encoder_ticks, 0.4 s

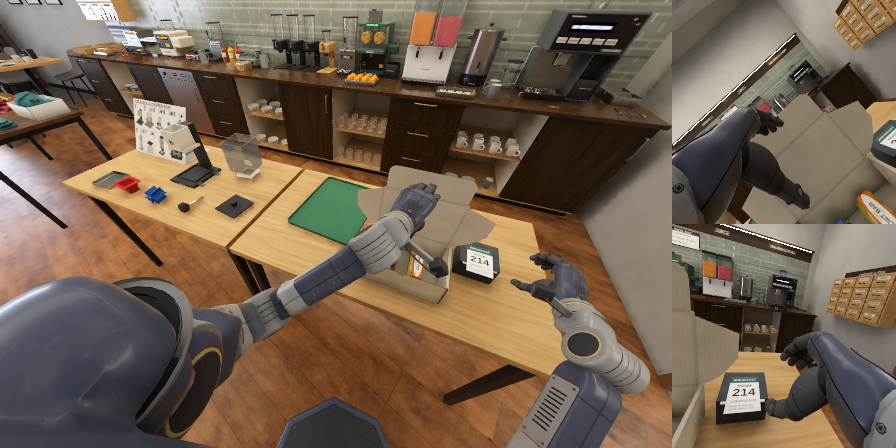R joints 6 9 15 109 23 -48 7, 569 -282 209, 63 28 -72, 76 -43 49, 60, tips 15 10 125, 21 84 125, 4 84 125, -12 85 122, -27 86 109. L joints 12 35 -51 110 -11 -63 31, 562 -8 301, 65 -13 -75, -71 27 -66, 96, tips 15 12 123, 21 -106 124, 4 -106 126, -12 -107 122, -28 -104 102. Torso joints 617. Base. Camera 108 31 681, 65 27 -71, 39 -92 0
2113,2156,2217,3285,2308,1503,2127,60,15,10,125,21,84,125,4,84,125,-12,85,122,-27,86,109,2184,2449,1465,3299,1918,1329,2399,96,15,12,123,21,-106,124,4,-106,126,-12,-107,122,-28,-104,102,617,0,0,2048

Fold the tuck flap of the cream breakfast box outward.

2066,2184,2218,3211,2226,1614,2278,60,15,9,125,21,85,125,4,84,125,-12,85,122,-27,86,109,2105,2483,1520,3215,1722,1327,2563,96,16,12,123,21,-106,124,4,-106,126,-12,-106,121,-28,-105,103,617,0,0,2048
